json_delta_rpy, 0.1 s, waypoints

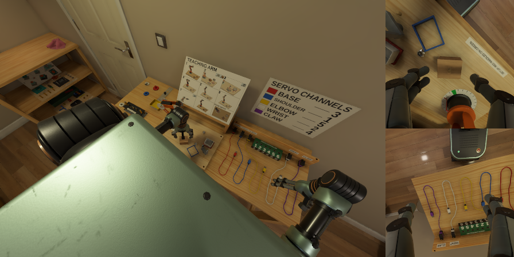R 433 -238 221, 0 0 -100, 0 100 0, 126, tips 0 -75 146, 12 74 147, -12 74 147. L 372 371 82, 0 0 -100, -73 69 0, 77, tips 0 48 145, 12 -47 147, -12 -47 147. Base. Camera 104 46 879, 38 34 -86, 66 -75 0

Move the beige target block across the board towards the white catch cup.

{"right": {"position": {"x": -0.1, "y": -0.3, "z": -0.2}, "rotation": {"roll": 0.0, "pitch": -0.1, "yaw": 0.0}, "middle": {"middle_x": 0.0, "middle_y": -0.1, "middle_z": 0.0}}, "left": {"position": {"x": 1.0, "y": -0.4, "z": -24.7}, "rotation": {"roll": 0.2, "pitch": -0.1, "yaw": -0.7}, "grip": 0.62, "thumb": {"thumb_x": 0.0, "thumb_y": 0.3, "thumb_z": 0.0}, "index": {"index_x": 0.0, "index_y": -0.3, "index_z": 0.0}, "middle": {"middle_x": 0.0, "middle_y": -0.3, "middle_z": 0.0}}, "base": {"forward": 0.1, "left": -0.4, "turn_left": 0.0}}
